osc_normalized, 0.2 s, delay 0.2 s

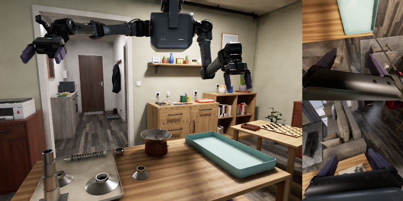R 723 -563 542, 80 10 -60, 13 -99 0, 94. L 509 275 424, 31 6 -95, -2 100 5, 94. Base. Camera 1298 -196 473, -99 3 -14, 3 100 0

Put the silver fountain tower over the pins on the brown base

[-0.003, 0.000, -0.043, 0.000, 0.000, 0.000, -1.00, 0.001, 0.000, -0.041, 0.000, 0.000, 0.000, -1.00, 0.000, 0.000, 0.000]
